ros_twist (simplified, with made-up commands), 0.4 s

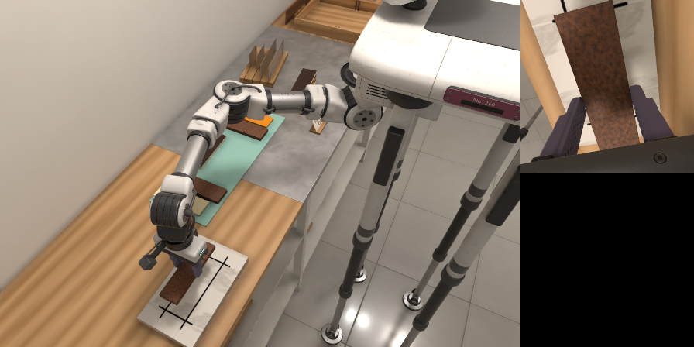R 446 571 117, 0 0 -100, 100 2 0, 48. Base. Camera 46 905 984, 33 -58 -74, -88 -47 -2

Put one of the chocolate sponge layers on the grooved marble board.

twist: {linear: {x: -0.008, y: -0.002, z: -0.094}, angular: {x: 0.00, y: 0.00, z: -0.02}}
gripper: {position: 0.047}
cmd_vel: {linear: {x: 0.000, y: 0.000}, angular: {z: 0.000}}
